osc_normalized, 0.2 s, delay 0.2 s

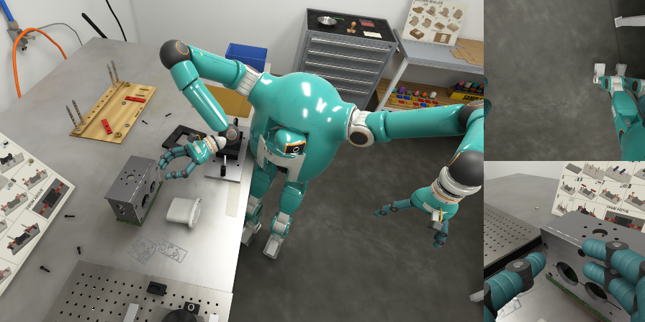R 501 -254 1116, 85 -47 -25, -48 -88 1, 32, tips 0 -25 146, 12 23 146, -12 24 147. L 352 435 1193, 0 1 -100, 0 -100 -1, 126, tips 0 75 145, 12 -74 147, -12 -74 147. Base. Camera 890 183 1804, -60 -28 -75, -49 87 8

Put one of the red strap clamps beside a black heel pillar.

[0.000, 0.000, 0.000, 0.000, 0.000, 0.000, -0.30, 0.000, -0.169, 0.017, 0.000, 0.173, 0.011, 0.000, 0.163, 0.017, 0.000, 0.000, 0.000, 0.000, 0.000, 0.000, -1.00, 0.000, 0.000, 0.000, 0.000, 0.000, 0.000, 0.000, 0.000, 0.000, 0.000, 0.000, 0.000]
